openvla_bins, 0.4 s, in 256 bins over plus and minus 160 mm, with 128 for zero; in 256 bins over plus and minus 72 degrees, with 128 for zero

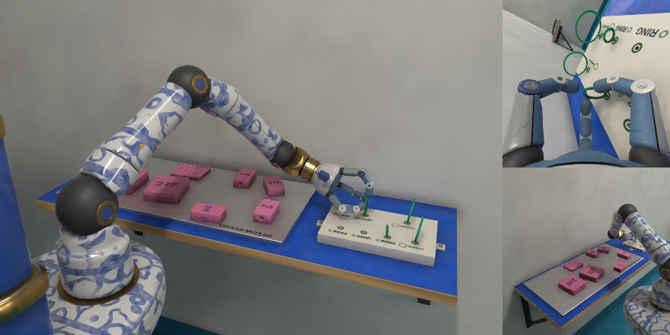R 292 82 1140, 84 46 -28, -27 81 52, 25, tips 0 -20 132, 18 10 132, -19 10 132. Base. Camera 584, 0 -92 -40

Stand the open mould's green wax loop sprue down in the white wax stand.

128 128 128 128 128 128 63 128 124 129 132 130 129 124 130 129 128 128 128
